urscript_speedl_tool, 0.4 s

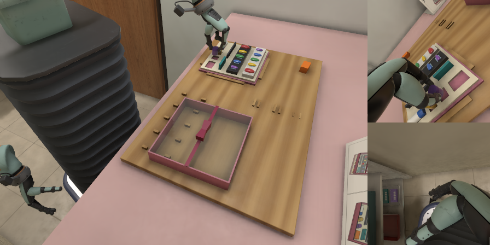R -427 704 312, 88 47 -3, -44 80 -41, 81, tips 13 -10 103, 18 89 104, 3 90 105. L 94 389 674, 0 100 0, -90 0 44, 8, tips 13 -24 104, 13 -51 105, 6 -37 53. Base. Camera 1255, -2 74 67, 100 2 0

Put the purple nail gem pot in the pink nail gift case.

speedl(in_tool([0.000, 0.000, 0.000, 0.00, 0.00, 0.00]), a=5) # right
rq_move(0) # right
set_thumb([0.000, 0.000, 0.000]) # right
set_index([0.000, 0.000, 0.000]) # right
set_middle([0.000, 0.000, 0.000]) # right
speedl(in_tool([0.000, -0.003, 0.002, 0.00, -0.01, 0.00]), a=5) # left
rq_move(255) # left
set_thumb([0.000, 0.000, 0.000]) # left
set_index([0.000, 0.000, 0.000]) # left
set_middle([0.000, 0.000, 0.000]) # left
set_base([0.000, 0.000, 0.000])
